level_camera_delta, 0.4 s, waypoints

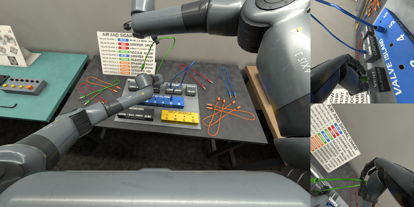R 12 352 600, 35 94 1, 1 -1 100, 0, tips 16 36 107, 24 53 108, 6 45 64, -14 43 56. L 5 629 566, -17 83 53, -92 6 -39, 24, tips 17 -26 124, 25 -67 125, 6 -67 124, -14 -68 121. Base. Head 0 57. Camera 715, 0 84 54, 100 0 0

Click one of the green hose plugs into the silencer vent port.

R500500500t502506497i500494497m500500500r500500500 L500500500500500500490t500495500i499505500m500505500r501506500 B500500500
